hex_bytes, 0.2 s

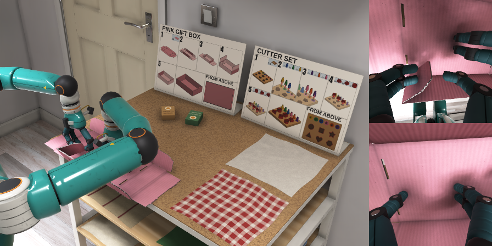R -229 879 1158, 0 100 1, -77 -1 64, 93, tips 0 -55 145, 12 53 146, -12 57 146. L -356 848 1194, 11 99 -9, 76 -15 -63, 43, tips 0 31 130, 12 -30 130, -12 -30 130. Base. Camera 897, 0 53 85, 100 0 0

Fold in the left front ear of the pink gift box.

80080080080080080061B800800800800800800800800800800800800800800800A8C800800800800800800800800800800800800
